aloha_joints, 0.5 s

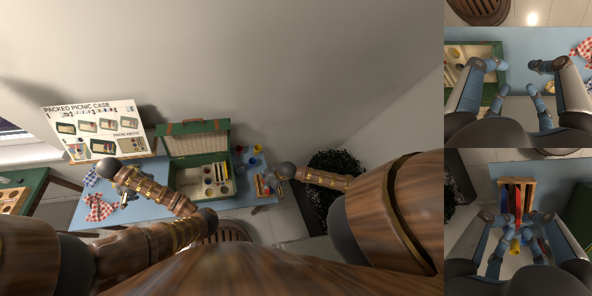R joints 90 67 -139 126 30 -65 17, 392 -347 176, 17 -1 -99, 73 68 12, 29, tips 0 -24 179, 24 0 179, 0 24 179, -24 0 179. L joints 107 -31 -64 133 -30 -115 -105, 389 375 298, 0 0 -100, -71 71 0, 65, tips 0 42 179, 42 0 179, 0 -42 179, -42 0 179. Torso joints 633. Base. Camera 103 -12 1083, 53 -7 -84, -13 -99 0
[1.861, -0.534, -1.116, 2.329, -0.532, -2.012, -1.837, 0.33, 0.000, 0.042, 0.179, 0.042, 0.000, 0.179, 0.000, -0.042, 0.179, -0.042, 0.000, 0.179, 1.572, 1.167, -2.432, 2.192, 0.527, -1.138, 0.292, 0.15, 0.000, -0.024, 0.179, 0.024, 0.000, 0.179, 0.000, 0.024, 0.179, -0.024, 0.000, 0.179, 0.633, 0.000, 0.000, 0.000]

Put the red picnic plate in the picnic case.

[1.861, -0.534, -1.116, 2.329, -0.532, -2.012, -1.837, 0.33, 0.000, 0.042, 0.179, 0.042, 0.000, 0.179, 0.000, -0.043, 0.179, -0.043, 0.000, 0.179, 1.568, 1.147, -2.440, 2.161, 0.517, -1.127, 0.294, 0.15, 0.000, -0.024, 0.179, 0.024, 0.000, 0.179, 0.000, 0.024, 0.179, -0.024, 0.000, 0.179, 0.633, 0.000, 0.000, 0.000]
